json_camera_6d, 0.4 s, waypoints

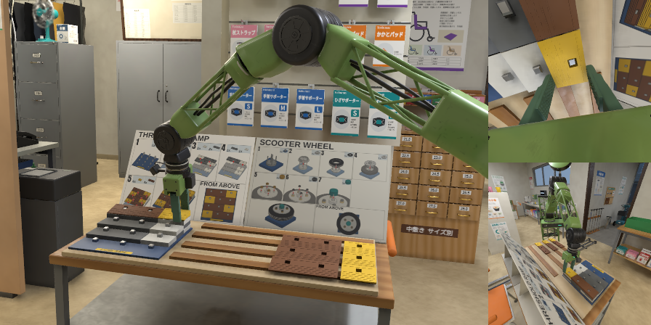R -181 150 1404, 2 92 38, 23 -38 90, 56. Base. Camera 478, 3 -98 -19
{"arm": {"position": [-0.181, 0.150, 1.404], "rotation": [-0.972, -0.068, 0.224, 0.233, -0.378, 0.896], "gripper": 0.056}, "base": [0.000, 0.000, 0.000]}

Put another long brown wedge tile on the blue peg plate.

{"arm": {"position": [-0.180, 0.148, 1.403], "rotation": [-0.972, -0.068, 0.223, 0.232, -0.379, 0.896], "gripper": 0.071}, "base": [0.000, -0.001, 0.000]}
